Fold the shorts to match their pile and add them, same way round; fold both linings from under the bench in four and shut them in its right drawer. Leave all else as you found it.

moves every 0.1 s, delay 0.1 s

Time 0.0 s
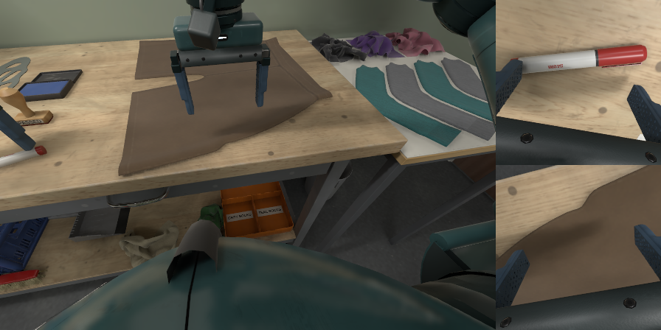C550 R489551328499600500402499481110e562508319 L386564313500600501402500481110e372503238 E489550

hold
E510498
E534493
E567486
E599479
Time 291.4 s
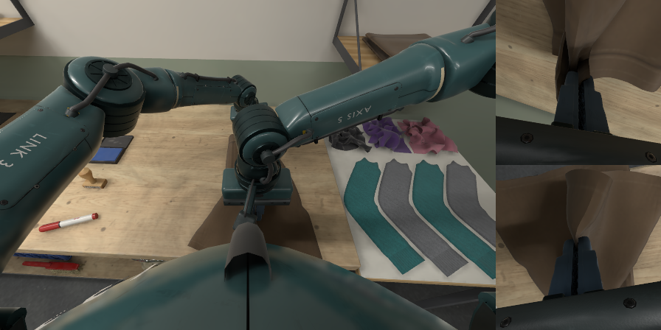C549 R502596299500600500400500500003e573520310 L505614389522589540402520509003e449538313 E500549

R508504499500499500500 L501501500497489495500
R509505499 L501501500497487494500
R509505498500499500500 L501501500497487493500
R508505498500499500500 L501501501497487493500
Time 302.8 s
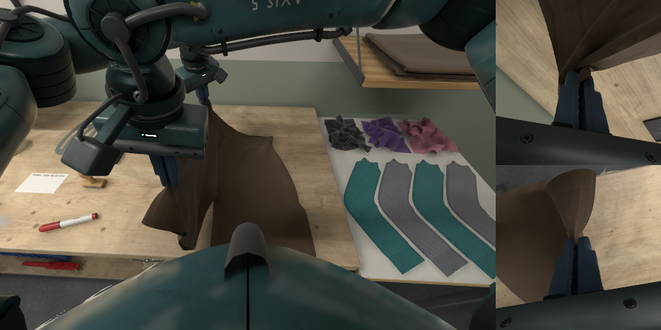C549 R469563297487599500401487500003e550506307 L463588392497597523423512437003e433525312 E500549

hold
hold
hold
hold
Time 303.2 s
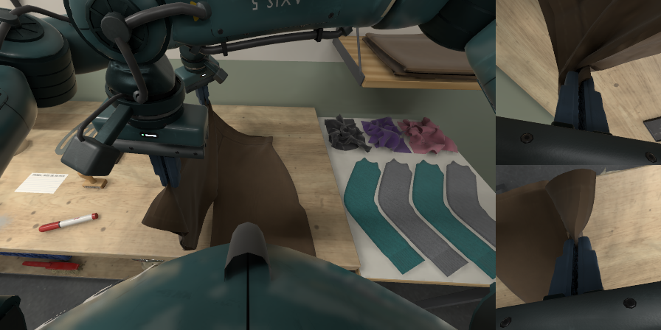C549 R469563297487599500401487500003e550506307 L463588392497597523423512437003e433525312 E500549

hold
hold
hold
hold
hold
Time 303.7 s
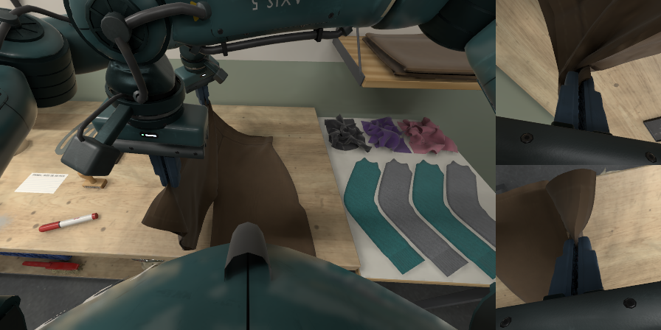C549 R469563297487599500401487500003e550506307 L463588392497597523423512437003e433525312 E500549

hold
R500501499 L500500501501493498500e502496500
R500502499 L500501501502486497500
R501503498 L500501502502484496500
R501503498e499498499 L499501501502484496500
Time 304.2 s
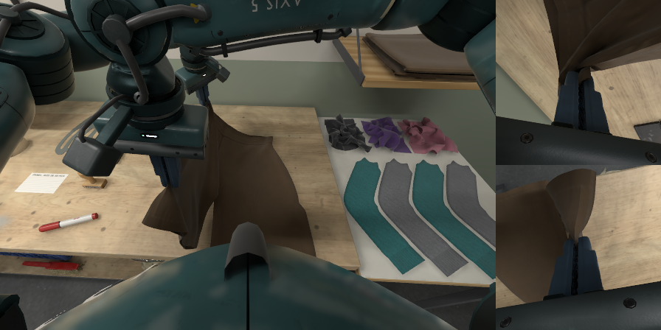C549 R469564297487599500401487500003e550506307 L463588392497597524434516426003e433524312 E500549

R500503499499500499500 L499501501502483496500
R500503499 L499501501502483496500
R501504499 L500501502502483496500
R501504499 L500501502502483496500
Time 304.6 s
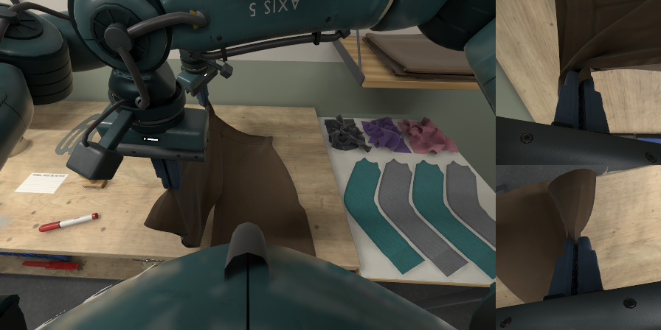C549 R469565297488599500401488500003e550506307 L463589392497597524455520413003e433524312 E500549

R501503499500500499500 L500501501502483495500
R500503498 L499501501502483495500
R500503498 L499501502502483496500
R501503498499499499500 L499501502502483496500
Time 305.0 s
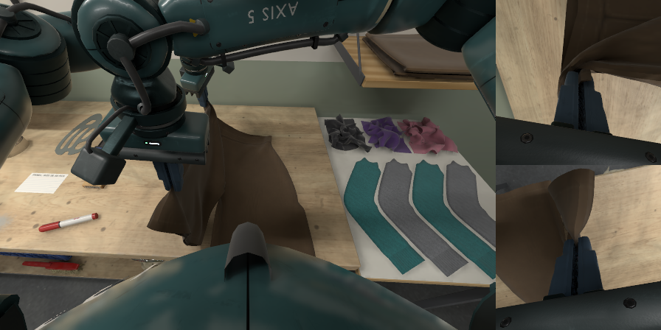C549 R469566297488599501401488501003e549506307 L463589392497597525475523406003e432524312 E500549

R501503499 L499501502502483496500e502496500
R502503499499500499500 L500501502502484496500
R511504498500500498500 L509501502502490496500
R522504498500499497500 L518503501503496496500
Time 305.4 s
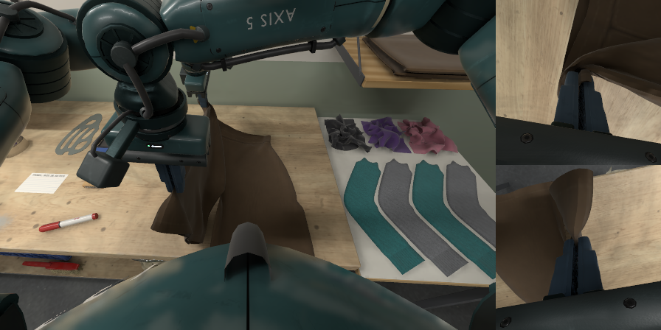C549 R471568297490600500400490500003e550507307 L465590392498597526498526403003e433523312 E500549

R528504499499499497500 L523504501504499497500
R529505499499499496500 L523503501504500497500
R528505499500498496500 L522503501503501496500
R528504499500498496500 L522503502503501496500
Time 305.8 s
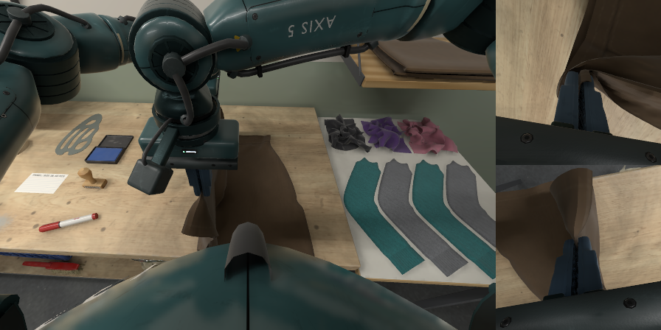C549 R483570297495600500400495498003e559507308 L474591392503595530499530405003e436524312 E500549

R528504500499499496500 L523504502504501496500
R528505500499499496500e520499497 L523504501504500497500
R526508499 L519506500504500497500
R523511499500499499500 L516508501504501497500
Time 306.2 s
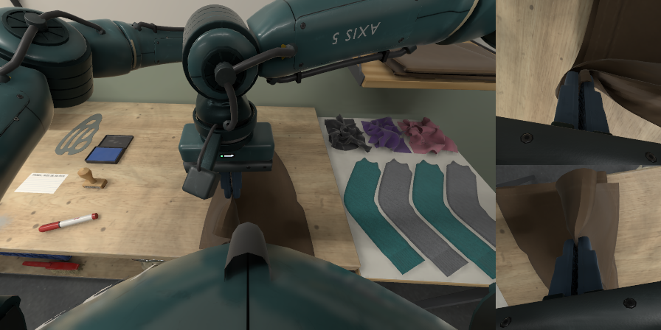C549 R495572297500600500400500497003e568507307 L483593392507594534500534406003e439525313 E500549

R522513499 L514509501503501497500e505502500
R522513499500499499500 L515509501503501497500
R523512499500498500500 L515508501504501497500
R523512499499498500500 L515509500504501497500
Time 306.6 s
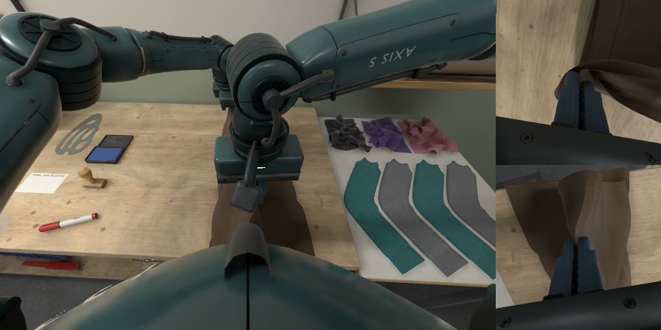C549 R504578297500600501400500495003e578511306 L490596393512592538499538408003e441527313 E500549

R523513499 L514509501503500497500
R522514499499499499500 L514509501503500497500
R520516499 L513510501503501497500
R519518499500499500500 L512512500503501498500
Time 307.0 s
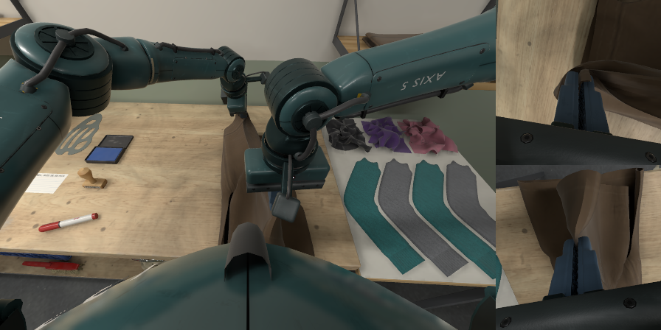C549 R514584297500600500400500493003e587515304 L496600393516590541500542409003e443529313 E500549

R518519499500499500500e516509495 L511513500502501498500
R518519499e514506494 L511512501502501498500
R518519499500499499500e514510495 L511512501502500497500
R516517499e515510495 L510512501502500498500
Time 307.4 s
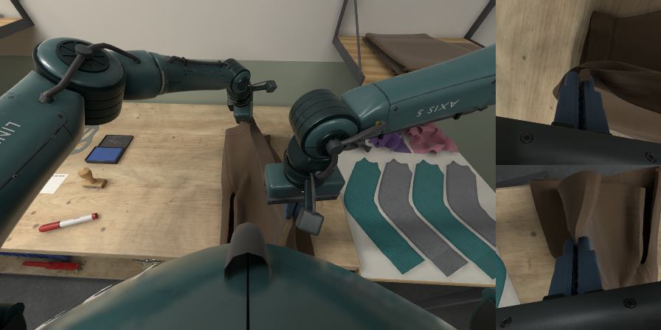C549 R521592297500600500400500492003e594519301 L501606392520588543500544410003e446533314 E500549

R510511499499499500500 L506507501
R504504499
hold
hold
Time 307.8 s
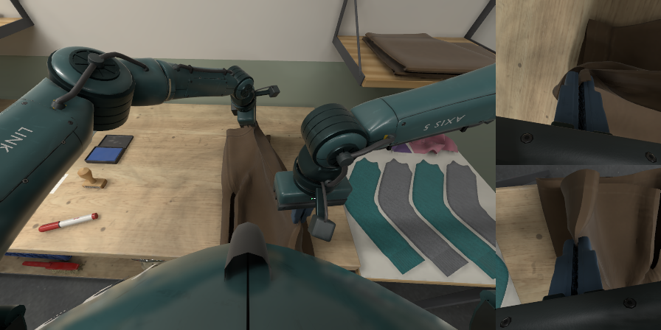C549 R524595297500600500400500491003e596521300 L502608392521587544500545411003e447535314 E500549

hold
L500500501
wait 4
R491494500500501500500 L494495501
R482487500 L489491501499499501500
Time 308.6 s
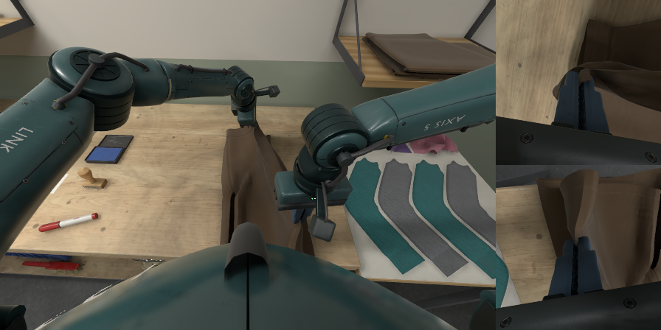C549 R524594297500600500400500492003e596521300 L502608392521588544500545411003e447535314 E500549

R477484500500501499500 L485489500498499502500
R478484500 L486490500497499502500
R478484501499501500500 L487490500498499502500
R478484501 L487490500498499503500
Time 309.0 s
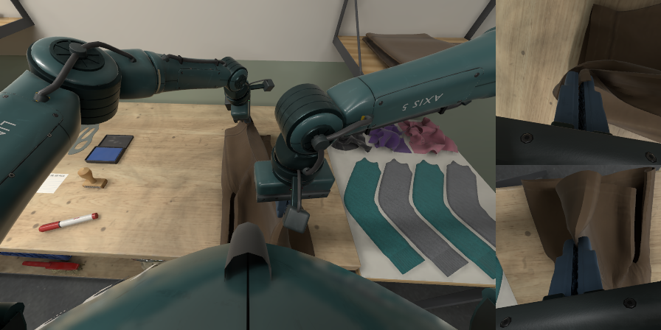C549 R513587297500600500400500493003e585516305 L496603392518590541500542409003e443531314 E500549

R478485500500501500500 L486489500498499503500e496489499
R478485500500502500500 L486489500498498502500
R479484501 L487489500498498502500
R479484501500501500500 L487490500497499502500
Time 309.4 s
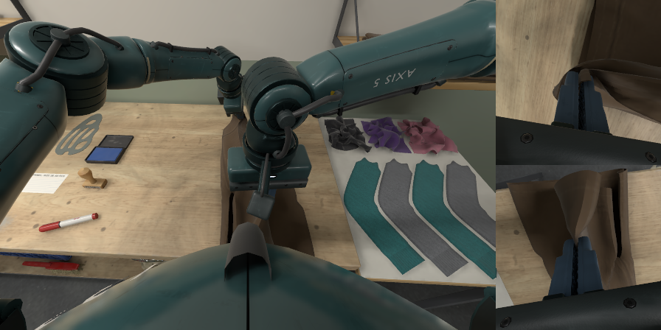C549 R504580298500600499400500496003e576513307 L490599392514591538500538408003e441528313 E500549

R478484501e479488501 L487490500498499502500
R478486500500501501500 L487491499498499502500
R477488500500501502500 L484493500498499503500
R476491500500501502500 L482494501497499503500
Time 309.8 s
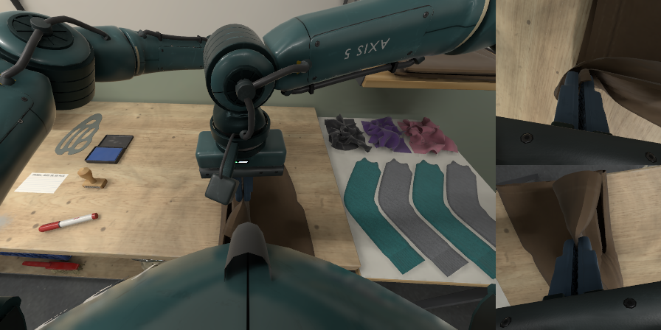C549 R495574298500600500400500497003e570509307 L485595392511593535500536407003e439526313 E500549

R476493501500501503500 L481496500497498504500
R475493501500501503500 L480496500498498504500
R475493500500501503500 L480496501498499504500
R475494500500501503500 L480497501497499503500
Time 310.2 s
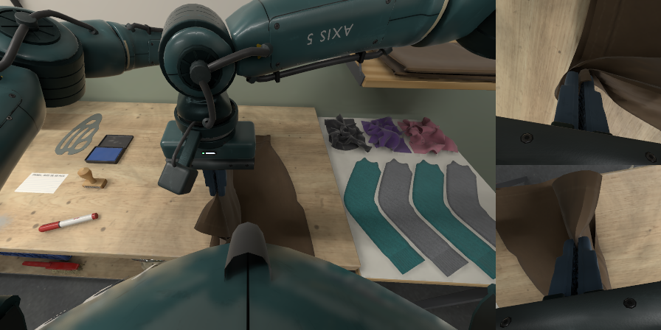C549 R483571298496600500400496498003e559508308 L476593392504595531500531405003e435525313 E500549

R476493500500501503500 L481497500497499503500
R476493500500501503500 L481497500497499504500e498497499
R476493500500501503500 L481496500498499504500e499496500
R477495500500501503500e483497498 L482497501498498503500e498498499
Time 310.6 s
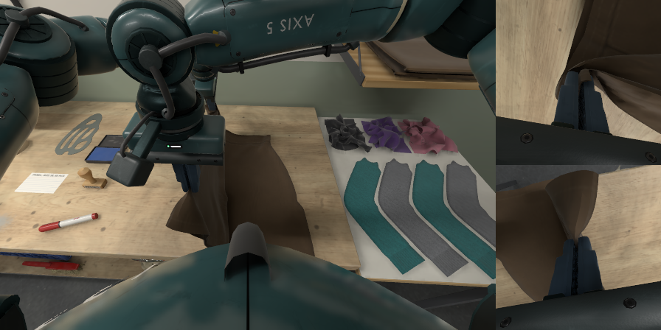C549 R473568299492600500400492500003e551508308 L468591392499596527499527404003e434524312 E500549

R485504500 L487503501
R494513500500500501500 L493510501501500500500
R499519500 L497514501502501499500
R499519500 L498514502
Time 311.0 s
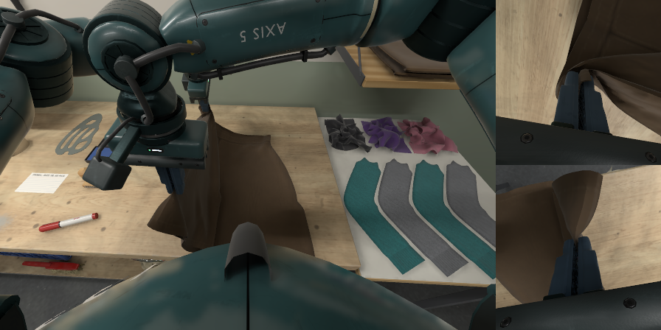C549 R469572299490599500401490500003e547510308 L464595392498596527500527404003e431525312 E500549

R498519500 L497514502502500498500
R499518499 L497512501
R500510499 L498507500
R500503500
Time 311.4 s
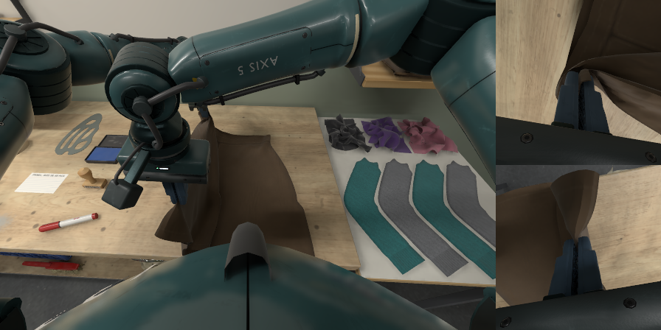C549 R468579299490599500401490500003e546513309 L462600393500596529500529404003e430528312 E500549

hold
L500500501
hold
hold
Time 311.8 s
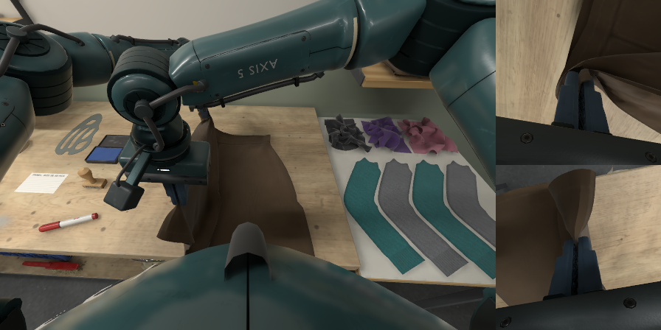C549 R468579299490599500401490500003e546513309 L462600393500596529500529404003e430528312 E500549

hold
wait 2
L500500500
hold
hold
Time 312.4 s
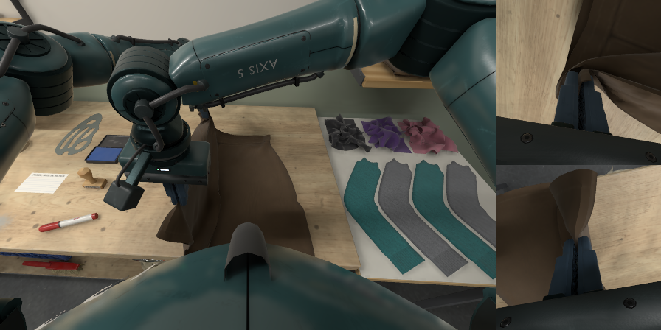C549 R468579299490599500401490500003e546513309 L462600393500596529500529404003e430528312 E500549

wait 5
R500499501 L500499502501502493500
R500498502 L501497503501505486500
R500497502 L499496504500505483500
R500497502 L500495504500505483500
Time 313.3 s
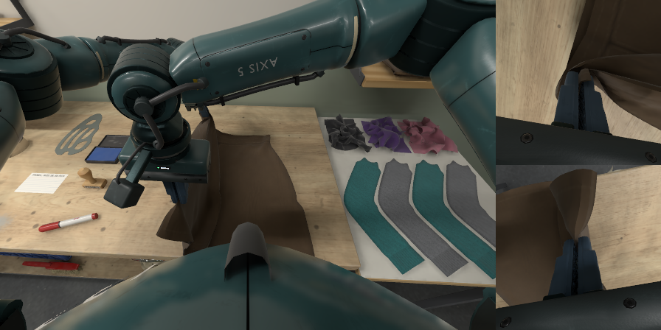C549 R468579300490599500401490500003e547513309 L463599394517594529500529404003e423530311 E500549

R500497502 L501495504501505483500
R500498502 L501495503501505483500
R500498502 L499494504500505483500
R500498503 L500494504500504483500
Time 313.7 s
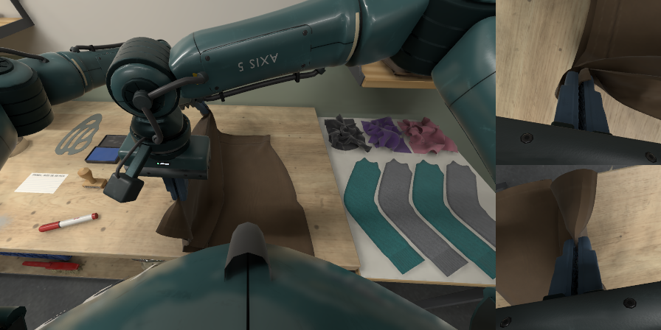C549 R468578300490599500401490500003e547513309 L463597395539588528500530405003e418535310 E500549

R500497503 L501496503498500484500e498511499
L502498502496496484500
R501498501 L503498501495495484500
R501498501 L503498501494494484500
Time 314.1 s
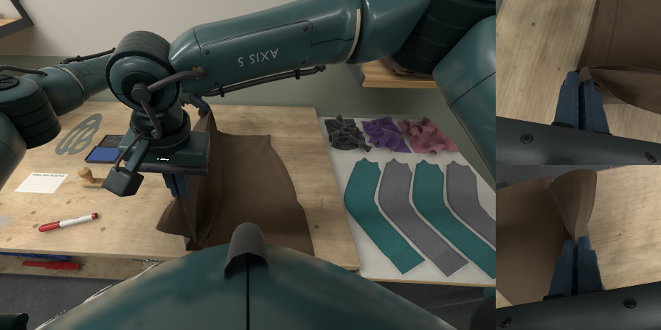C549 R468577301490599500401490500003e547513309 L463595396561575525509525404003e416542310 E500549

R501498502 L503497502494494484500
R500498502 L503497502494494484500
R500498501 L502497502494494484500
R500498501 L502497502495494485500
